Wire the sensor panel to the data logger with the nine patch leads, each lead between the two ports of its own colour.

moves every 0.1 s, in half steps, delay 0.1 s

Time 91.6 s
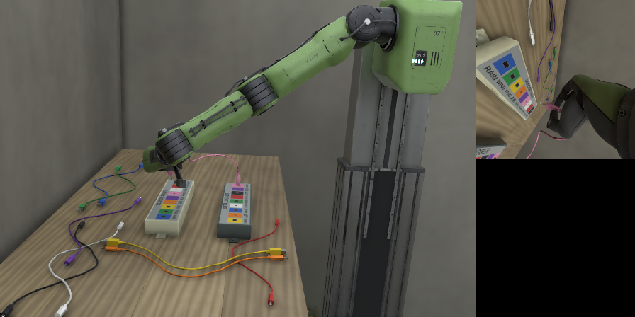C517 R458600560531536588406522524002t520534607i519556608m507545562r490543556e513549560

hold
hold
R500494500
R500486502e500488500
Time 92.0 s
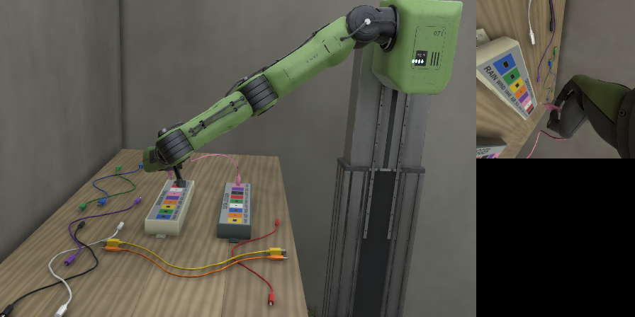C517 R458600559531536588406522525002t520534607i519556608m507545562r490543556e513549560

R502486502e500486500
R502494500
hold
hold
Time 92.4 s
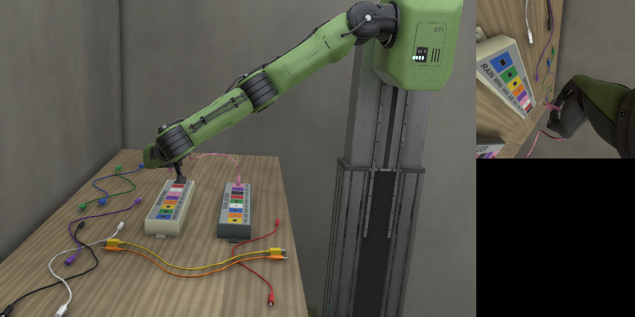C517 R458598560531536588405522524002t520534607i519556608m507545562r490543556e514547560

hold
hold
R496496520508496506500
R492490542516492510500
